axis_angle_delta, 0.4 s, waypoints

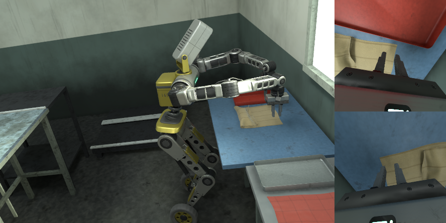R 570 -102 59, -1 0 -100, -98 -21 1, 24. L 536 104 57, -1 0 -100, 98 21 -1, 24. Base. Camera 465 -1599 897, -30 84 -46, 95 26 -15

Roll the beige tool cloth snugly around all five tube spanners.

right position: 1.1 0.2 -0.2; rotation: -0.33 -0.94 0.04 0.5
left position: 0.0 0.0 0.0; rotation: 0.18 -0.98 -0.01 0.3
base: 0.0 0.0 0.0
